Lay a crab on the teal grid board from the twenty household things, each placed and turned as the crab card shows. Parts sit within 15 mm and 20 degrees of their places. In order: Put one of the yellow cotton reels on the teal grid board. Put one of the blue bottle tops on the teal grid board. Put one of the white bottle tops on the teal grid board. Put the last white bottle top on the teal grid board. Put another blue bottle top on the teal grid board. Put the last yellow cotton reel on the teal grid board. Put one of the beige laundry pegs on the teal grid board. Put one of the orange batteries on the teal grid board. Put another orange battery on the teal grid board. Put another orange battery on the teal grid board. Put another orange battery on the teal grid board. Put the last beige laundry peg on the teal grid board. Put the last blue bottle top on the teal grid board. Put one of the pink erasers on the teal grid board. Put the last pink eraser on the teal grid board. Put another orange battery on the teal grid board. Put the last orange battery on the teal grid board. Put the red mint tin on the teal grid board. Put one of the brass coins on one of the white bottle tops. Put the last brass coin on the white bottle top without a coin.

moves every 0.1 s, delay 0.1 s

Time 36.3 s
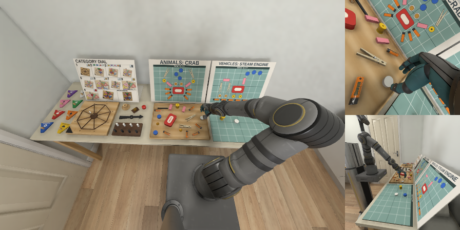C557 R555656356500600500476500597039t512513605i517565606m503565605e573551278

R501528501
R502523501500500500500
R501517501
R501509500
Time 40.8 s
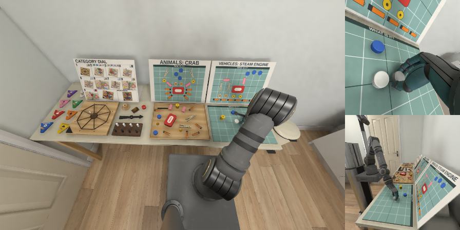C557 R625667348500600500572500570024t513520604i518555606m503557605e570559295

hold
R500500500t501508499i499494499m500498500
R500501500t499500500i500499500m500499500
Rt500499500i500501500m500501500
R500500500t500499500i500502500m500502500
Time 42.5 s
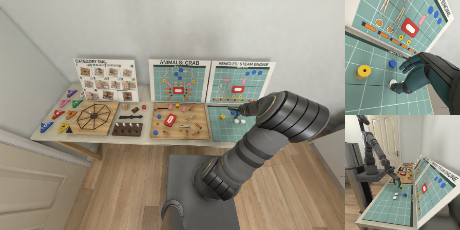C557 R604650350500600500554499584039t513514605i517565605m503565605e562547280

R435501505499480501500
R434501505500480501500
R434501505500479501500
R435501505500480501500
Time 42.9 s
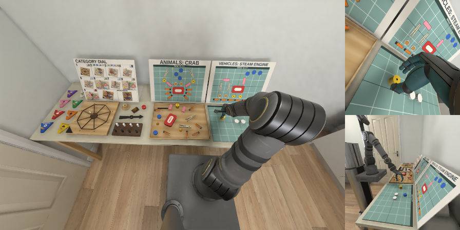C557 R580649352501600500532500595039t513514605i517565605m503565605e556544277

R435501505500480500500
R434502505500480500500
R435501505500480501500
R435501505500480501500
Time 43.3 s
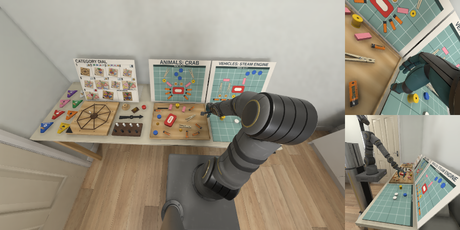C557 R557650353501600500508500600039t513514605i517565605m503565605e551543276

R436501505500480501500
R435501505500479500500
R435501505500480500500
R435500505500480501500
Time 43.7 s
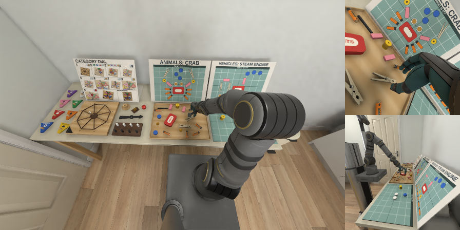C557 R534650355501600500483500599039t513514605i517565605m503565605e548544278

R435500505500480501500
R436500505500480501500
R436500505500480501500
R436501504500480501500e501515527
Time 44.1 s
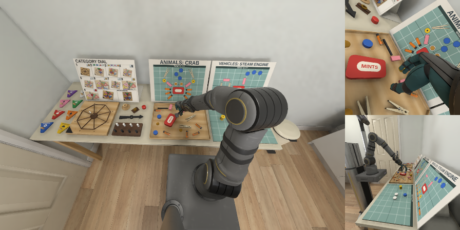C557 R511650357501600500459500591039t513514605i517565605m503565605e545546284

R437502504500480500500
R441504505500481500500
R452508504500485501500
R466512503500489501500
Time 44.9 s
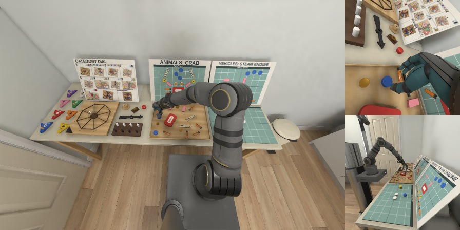C557 R479654359500600500431501572039t513514605i517565605m503565605e542556300

hold
hold
R501499501
hold
hold
R501499500
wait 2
R501510500500499500500
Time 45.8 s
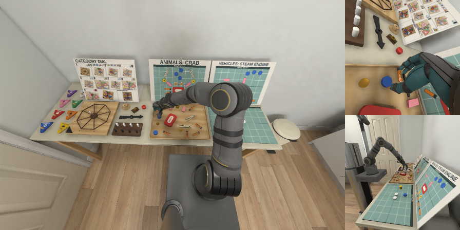C557 R479654359500600500431500572039t513514605i517565605m503565605e543556300

R501521500
R500530500
R500529500
R500523500
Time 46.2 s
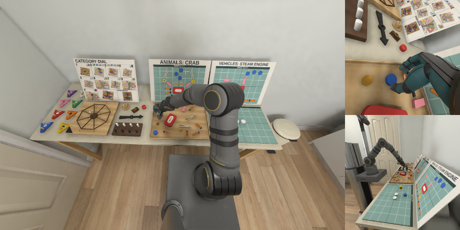C557 R479661359500600500430500572039t513514605i517565605m503565605e539558302

R501516500
R501508500
hold
hold
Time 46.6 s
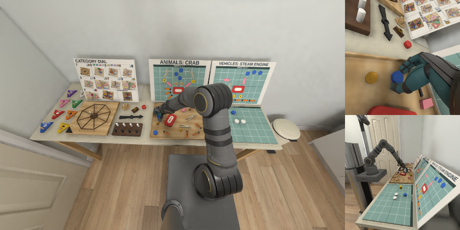C557 R479667359500600500430500572039t513514605i517565605m503565605e532560302

R501500500
hold
Rt500503500i500497500m500497500
Rt500506500i500495500m500495500
Rm500495500
Rt500505500i500495500m500495500
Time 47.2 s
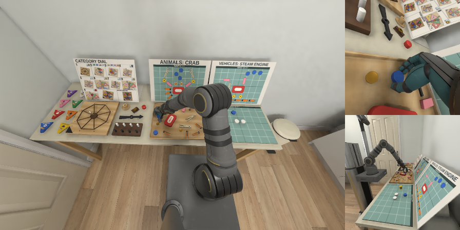C557 R480667359500600500430500572032t513517605i517562605m503562605e531560302

Rt500505500i500495500m500495500
Rt500505500i500495500m500495500
Rt500500499i500501500m500497500
Rt500506498i500497499m500499499
R501498500t501512497i500494498m500498499
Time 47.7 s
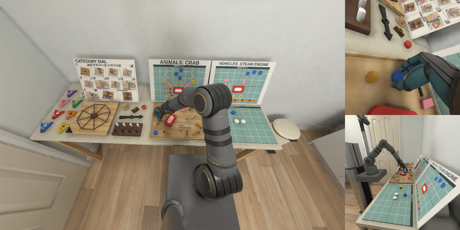C557 R480667359500600500430500572026t513519605i517559606m503557606e531560302

R501491500
R505481501t501510498m500497499
R517472502500502500500
R532468504500503500500i500493499
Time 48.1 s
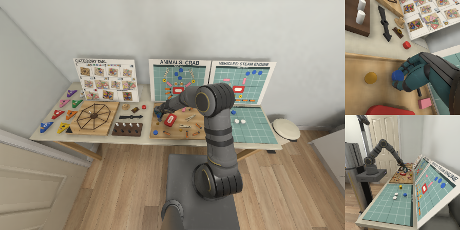C557 R480664359500600500430500572025t513521604i518559605m503558605e534559302

R549475505500505500500t501510498
R560484506500506500500t501511497i500492498
R566494507500507501500t501513497i499491498m501496499
R568498507500507501500
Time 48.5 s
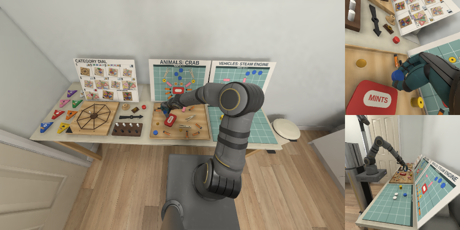C557 R494655360500600500434500575024t513521604i518559605m503557605e551555298

R569500508500507500500
R569500507499507500500t500509498i500493498m500497499
R569500508499507500500
R569500507500507500500e553520479
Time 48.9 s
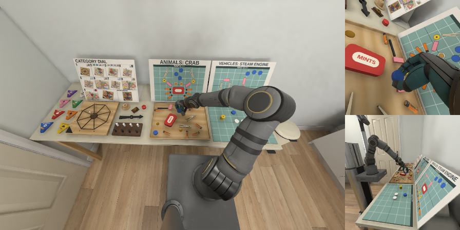C557 R518655363500600500441500581024t513521604i518559605m504557605e569557293

R569499508500507500500t501509498
R569499508500507500500
R569500508500507500500
R569500507500508500500
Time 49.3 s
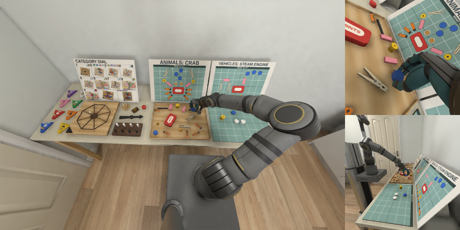C557 R543655365500600500448500585024t513521604i518559605m503557605e587565285

R568500507500508500500
R568500507500507500500t501511498i499492499
R568500507500507500500t502513497i499491498m500496499
R569500507500507499500e518526486
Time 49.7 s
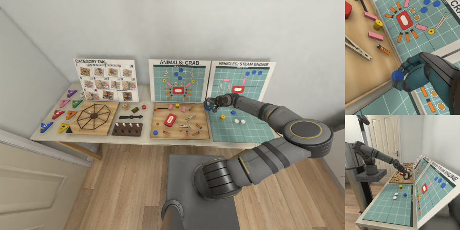C557 R567655368499600500456500590024t513521604i518559605m503557605e597574277

R568500507500507499500
R568500508500507499500
R568500508500508500500
R568501507500508500500
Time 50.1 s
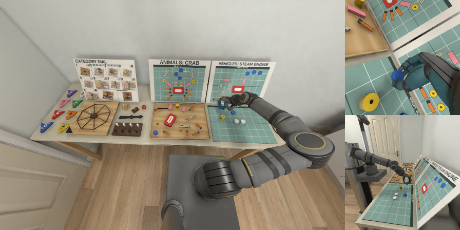C557 R591655370500600500464500593024t513521605i518558605m503557605e603583273

R566504507500507500500
R562509507500506499500
R549515506500505499500e502527512
R533519504500504499500
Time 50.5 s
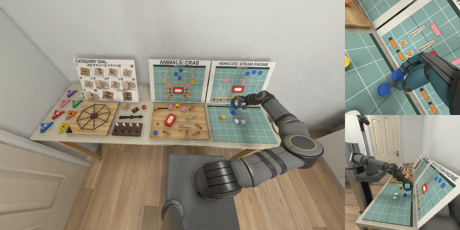C557 R615656373499600500472500596024t514521605i518558605m503556605e605591275

R516515502
R507508501
Rt500511497i500492498m501497499
Rt500509498i500493499m501498499
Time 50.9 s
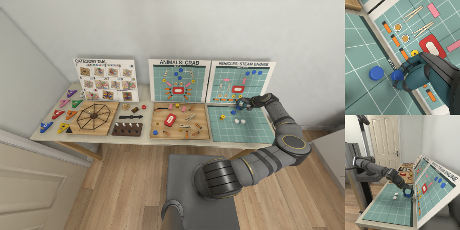C557 R624661373500600500475500597024t514521605i518558605m503556605e605598278

hold
Rm500498499
Ri499493498
R499499500
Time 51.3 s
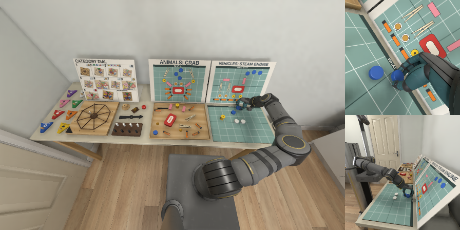C557 R624661374500600500475500597024t513521604i518559606m504557605e605598278

R498499501
hold
hold
R500500500
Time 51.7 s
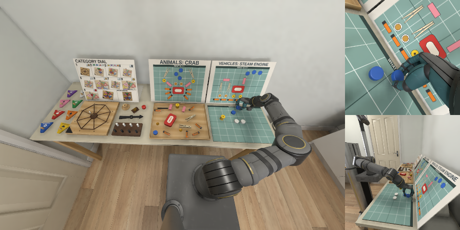C557 R623661374500600500475500597024t513521604i518559605m504557605e605597278

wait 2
R500507500
R500513500
R500515500
R499511500
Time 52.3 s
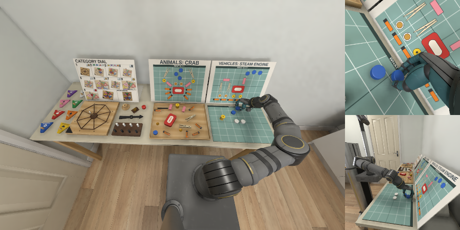C557 R623664374500600500475500597024t513521604i518559605m504557605e605598278

hold
hold
R500500501
hold
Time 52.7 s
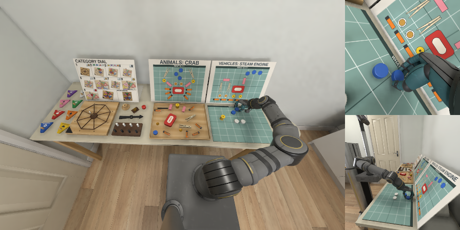C557 R623666374500600500475500597024t513521604i518559605m504557605e605600278

hold
R500500500t501507499i500495499
Rt500502500i500498500m500499500
Rt500499500i500501500m500501500
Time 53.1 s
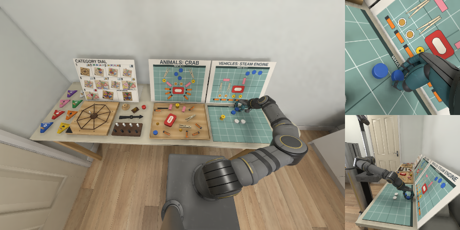C557 R623666374500600500475500597025t513520605i518559605m504557605e605600278

Rt500499500i500502500m500502500
R500499500t500498500i500502500m500502500
R500496500t500498500i500503500m500503500
R499489500t500494500i500505500m500506500
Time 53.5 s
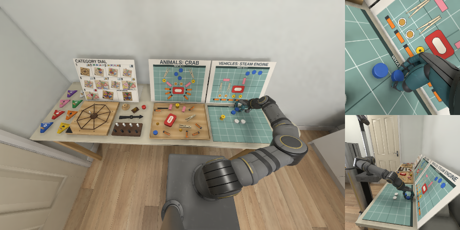C557 R623666374500600500475500597029t513518605i518561605m503559605e605600278

R497481500t500495500i500504500
R490470501500497500500m500504500
R481463502500493500500
R465465503500488500500
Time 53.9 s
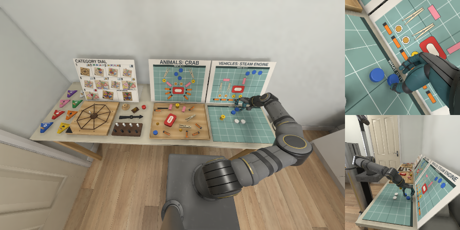C557 R621659374500600500474500596038t513514605i518565605m503564605e605596277

R452472503500484500500e498486498
R441484503500480500500e498492501
R437492504500479500500e498498506
R435498504499478501500
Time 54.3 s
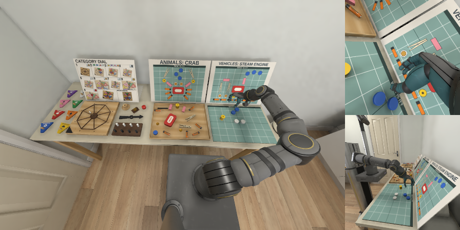C557 R605650375501600500455500589039t513513605i518565605m503565605e604591277

R435499504499478501500
R435500504500478501500
R435500504500478500500
R435500504500478500500
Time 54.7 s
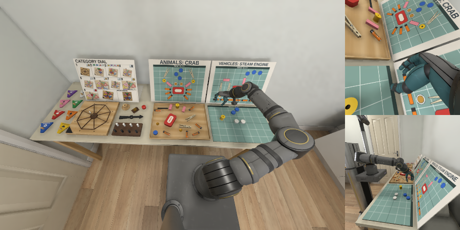C557 R582650376500600500433500574039t513513605i518565605m503565605e603590281

R435500504500478500500e489505524
R436500504500478501500e487508527
R436500504500478501500e484508529
R436499504500478500500e480506531
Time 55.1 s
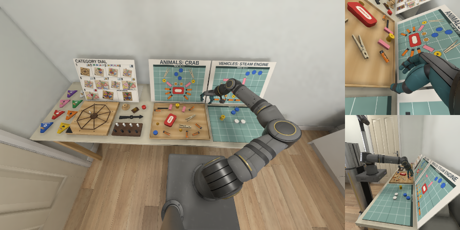C557 R559650378500600500415500553039t513513605i518565605m503565605e599591289

R435499504500479500500e477507532
R435500504500479500500
R436500504500479501500
R437502504500478500500
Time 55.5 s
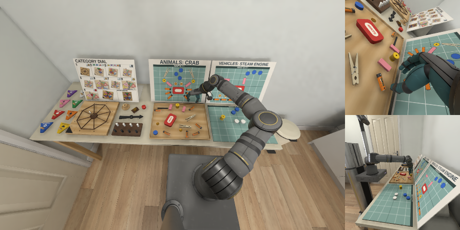C557 R535649379500600500404500529039t513513605i518565605m503565605e591594301

R441505503500480500500
R452509503500484500500
R466512502500489501500
R481509501501493501500
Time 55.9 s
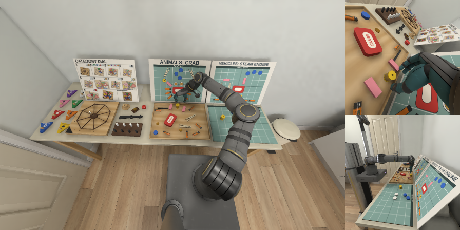C557 R516652380500600499400500506039t513513605i518565605m503565605e578596312

R492504500501497500500
hold
hold
hold
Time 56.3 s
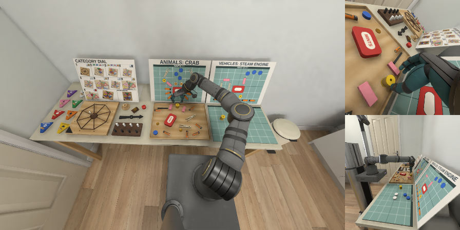C557 R512653381500600500400500502039t513513605i518565605m503565605e575598314

hold
hold
R501500500
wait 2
R501508500
R501517499
R501524499
R500524500e500516501
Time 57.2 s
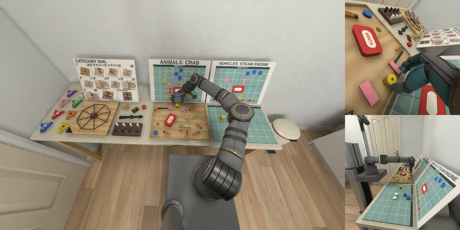C557 R513656381500600500400500502039t513513605i518565605m503565605e575599314

R500519500e500514501
R500513500e499511502
R500507500e499504501
Re499502501
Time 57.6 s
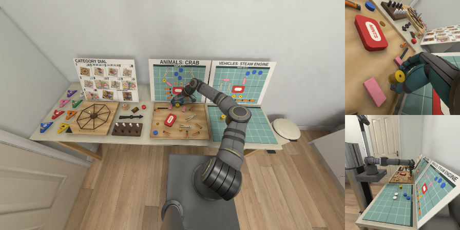C557 R513663380500600500400500502039t513513605i518565605m503565605e575604315

hold
hold
Rt500505500i500497500m500497500
Rt500507500i500495500m500495500
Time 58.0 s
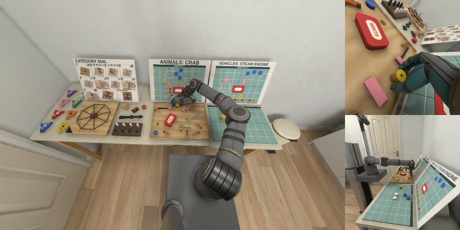C557 R513664381500600500400500502039t513513605i518565605m503565605e575604315

Ri500495500
Rt500506500i500494500m500495500
Rt500505500i500494500m500495500
Rt500505500i500494500m500495500
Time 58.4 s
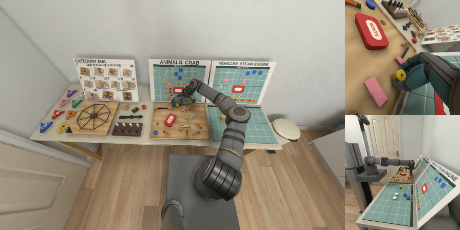C557 R513664381500600500400500502026t513521605i518559606m503559605e575604315

Rt500500499i500499500m500495500
Rm500495500
R501498500t500507498i499494498m500499499
R502491499t501514497i499491498m500499499
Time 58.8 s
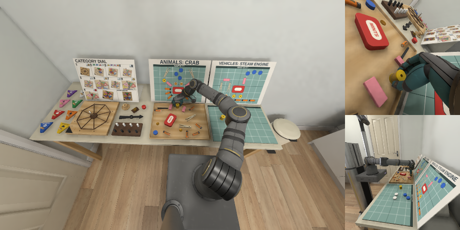C557 R513664381500600500400500502024t513520605i518557606m503555606e575604315

R504482499500501500500
R515473497500504500500m500498499
R528470495500509500500t501511498i500491498m500497499
R545475491500514500500
